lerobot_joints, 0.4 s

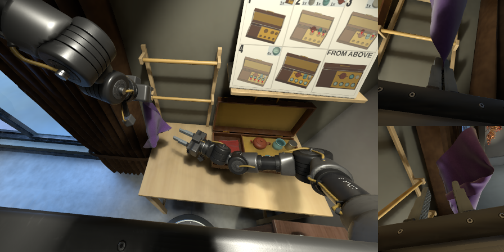R joints 50 23 -103 95 29 -1 -128, 502 84 213, 42 91 -1, -91 42 0, 40. L joints 134 24 -128 140 -59 -29 13, 515 194 425, 69 -7 -72, 10 99 0, 2. Torso joints 889. Base. Head 5 52. Camera 125 6 759, 62 5 -78, 8 -100 0
{"right_j1.pos": 50.3, "right_j2.pos": 23.1, "right_j3.pos": -103.3, "right_j4.pos": 95.2, "right_j5.pos": 28.5, "right_j6.pos": -1.3, "right_j7.pos": -128.5, "right_grip.pos": 37, "left_j1.pos": 133.8, "left_j2.pos": 24.1, "left_j3.pos": -127.6, "left_j4.pos": 139.7, "left_j5.pos": -59.1, "left_j6.pos": -28.9, "left_j7.pos": 12.5, "left_grip.pos": 2, "t1.pos": 889.2, "forward.pos": 0.0, "left.pos": 0.0, "turn_left.pos": 0.0, "pan.pos": 4.5, "tilt.pos": 51.5}

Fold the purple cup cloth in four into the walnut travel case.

{"right_j1.pos": 50.1, "right_j2.pos": 19.8, "right_j3.pos": -102.4, "right_j4.pos": 91.7, "right_j5.pos": 28.2, "right_j6.pos": -1.9, "right_j7.pos": -128.0, "right_grip.pos": 37, "left_j1.pos": 133.8, "left_j2.pos": 24.1, "left_j3.pos": -127.6, "left_j4.pos": 139.7, "left_j5.pos": -59.1, "left_j6.pos": -28.9, "left_j7.pos": 12.5, "left_grip.pos": 4, "t1.pos": 889.3, "forward.pos": 0.1, "left.pos": 0.0, "turn_left.pos": 0.0, "pan.pos": 4.5, "tilt.pos": 51.5}
